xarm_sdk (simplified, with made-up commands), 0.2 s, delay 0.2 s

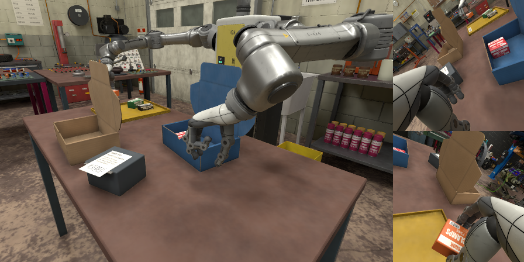R 651 -291 122, -7 13 -99, 57 82 7, 50, tips 13 17 134, 25 83 135, 7 83 135, -11 83 132. L 546 548 133, 4 -8 -100, -50 86 -9, 40, tips 14 -23 134, 26 -78 135, 6 -79 135, -11 -43 71. Base. Camera 782 943 383, -43 -82 -38, -89 46 1
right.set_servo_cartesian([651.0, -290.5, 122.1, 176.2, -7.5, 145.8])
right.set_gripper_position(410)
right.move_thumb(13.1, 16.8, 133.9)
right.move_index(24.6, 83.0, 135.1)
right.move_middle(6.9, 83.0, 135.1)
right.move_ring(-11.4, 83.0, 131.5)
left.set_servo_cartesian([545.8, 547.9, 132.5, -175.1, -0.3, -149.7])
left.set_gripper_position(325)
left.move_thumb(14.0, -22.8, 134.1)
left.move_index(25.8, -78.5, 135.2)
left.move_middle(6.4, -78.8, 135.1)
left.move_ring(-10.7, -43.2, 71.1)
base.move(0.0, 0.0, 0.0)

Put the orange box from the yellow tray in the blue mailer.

right.set_servo_cartesian([614.9, -175.9, 141.5, 175.8, -8.0, 153.6])
right.set_gripper_position(288)
right.move_thumb(13.8, 31.4, 132.0)
right.move_index(23.9, 75.9, 134.3)
right.move_middle(6.8, 78.5, 134.1)
right.move_ring(-11.3, 80.9, 131.2)
left.set_servo_cartesian([546.2, 548.2, 131.8, -175.0, -0.4, -149.7])
left.set_gripper_position(322)
left.move_thumb(13.9, -22.0, 133.9)
left.move_index(26.0, -77.7, 135.0)
left.move_ring(-10.7, -43.2, 71.2)
base.move(0.0, -0.1, 0.0)
